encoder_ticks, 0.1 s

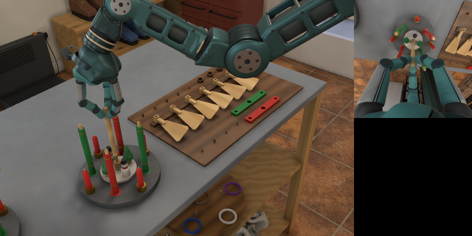R joints -56 48 74 18 -85 156, 374 501 213, 0 0 -100, -9 -100 0, 5, tips 0 -12 152, 9 5 152, -9 5 152. Torso joints 724. Base. Camera -298 685 690, 70 -38 -60, -51 -86 -5
1408,2593,2889,2251,1075,3823,5,0,-12,152,9,5,152,-9,5,152,724,0,0,2048

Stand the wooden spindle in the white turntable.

1408,2589,2890,2251,1078,3822,13,0,8,140,-16,-9,133,17,-10,133,725,0,0,2048
